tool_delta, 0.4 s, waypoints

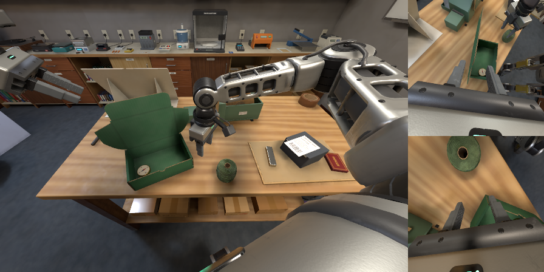R 3 378 312, 0 100 0, -48 0 -88, 54. L -342 181 333, 63 72 29, 41 0 -91, 44. Base. Head -24 46. Camera 512, 0 72 70, 100 0 0

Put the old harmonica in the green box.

R589434501500500549500 L499500500500500500500 B500500500 E500500
